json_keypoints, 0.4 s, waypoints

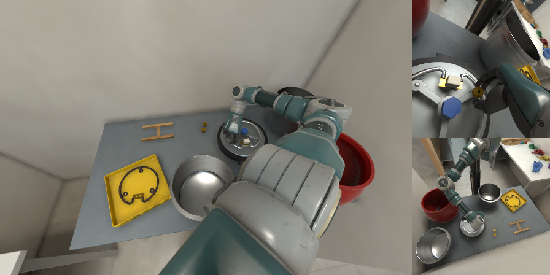R 282 -464 104, 0 0 -100, -44 90 0, 26, tips 15 27 124, 24 67 126, 6 68 125, -10 40 66, -21 39 60. Base. Head -48 56. Camera 100 -59 734, 37 -41 -83, -74 -67 0
{"arm": {"points": [281.1, -464.2, 223.5, 291.5, -484.7, 103.5, 271.5, -443.6, 103.5], "thumb": [15.2, 26.8, 124.2], "index": [24.5, 67.4, 125.7], "middle": [6.4, 67.6, 124.9], "ring": [-10.0, 39.9, 65.8], "little": [-21.2, 39.1, 60.0]}, "base": [0.0, 0.0, 0.000], "head": [-0.838, 0.976]}

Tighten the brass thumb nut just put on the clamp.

{"arm": {"points": [279.7, -464.3, 222.3, 285.0, -483.7, 102.5, 275.7, -446.3, 102.2], "thumb": [15.2, 32.1, 123.3], "index": [23.3, 63.9, 124.5], "middle": [6.4, 64.5, 124.4], "ring": [-10.0, 39.9, 66.0], "little": [-21.6, 39.7, 59.4]}, "base": [-0.2, -0.1, -0.001], "head": [-0.837, 0.976]}
